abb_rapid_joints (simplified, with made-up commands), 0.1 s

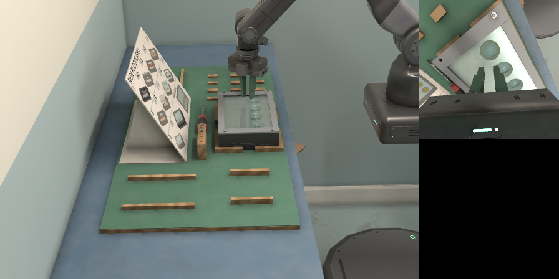R joints 0 45 92 0 43 121, 538 -65 101, 0 0 -100, -86 51 0, 18. Torso joints 526. Base. Camera 618 1711 932, 2 -87 -49, -100 -1 -3
MoveAbsJ [-0.1,45.2,92.3,-0.3,42.6,120.7], v10, fine, tool0;
g_MoveTo 17.7;
Set_torso [525.5];
Set_base [0.0,0.0,0.0];

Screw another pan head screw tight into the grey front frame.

MoveAbsJ [-3.7,47.1,87.7,0.3,45.2,96.3], v300, fine, tool0;
